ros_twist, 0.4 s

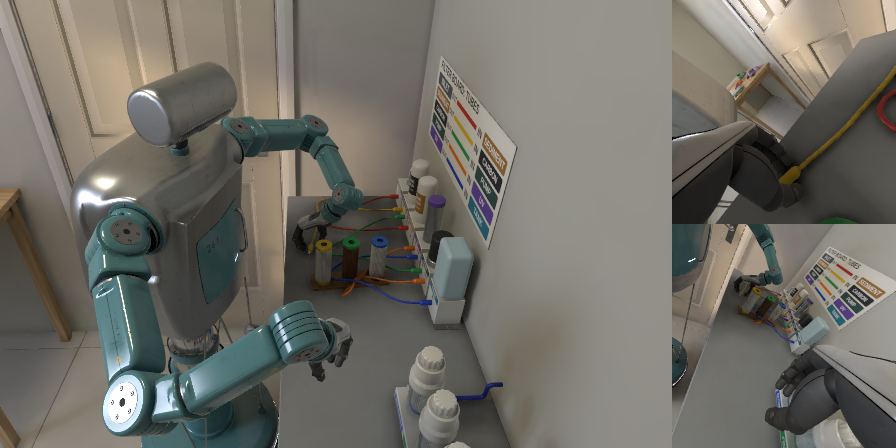R 485 -279 222, 0 0 -100, 29 96 0, 27, tips 15 26 125, 21 68 126, 4 68 126. L 266 294 16, 0 -3 -100, 99 14 -1, 28, tips 15 -25 124, 21 -68 125, 4 -68 125. Base. Camera 625 -810 928, -20 79 -58, 96 27 3

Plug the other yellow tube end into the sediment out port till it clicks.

right_twist: {linear: {x: 0.000, y: 0.000, z: 0.000}, angular: {x: 0.00, y: 0.00, z: 0.00}}
right_gripper: {position: 0.027}
right_thumb: {thumb_x: 0.000, thumb_y: 0.000, thumb_z: 0.000}
right_index: {index_x: 0.000, index_y: 0.000, index_z: 0.000}
right_middle: {middle_x: 0.000, middle_y: 0.000, middle_z: 0.000}
left_twist: {linear: {x: 0.000, y: 0.001, z: -0.001}, angular: {x: 0.00, y: 0.00, z: 0.00}}
left_gripper: {position: 0.019}
left_thumb: {thumb_x: 0.000, thumb_y: -0.010, thumb_z: 0.000}
left_index: {index_x: 0.000, index_y: 0.011, index_z: 0.000}
left_middle: {middle_x: 0.000, middle_y: 0.013, middle_z: 0.000}
cmd_vel: {linear: {x: 0.000, y: 0.000}, angular: {z: 0.000}}
